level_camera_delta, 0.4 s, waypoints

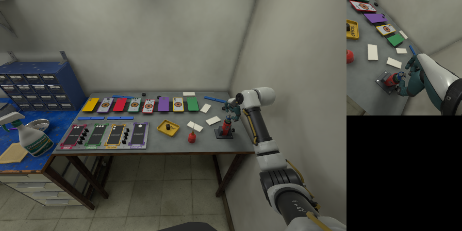R 296 534 564, -1 100 1, -27 -2 96, 23, tips 17 21 106, 17 73 108, 6 44 74, -10 39 64, -21 39 58. Base. Head -13 42. Camera 682, 0 69 73, 100 0 0

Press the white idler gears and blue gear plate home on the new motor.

R502479498500463500501t500500500i500500500m500500500r500501501l500500501 B500500500
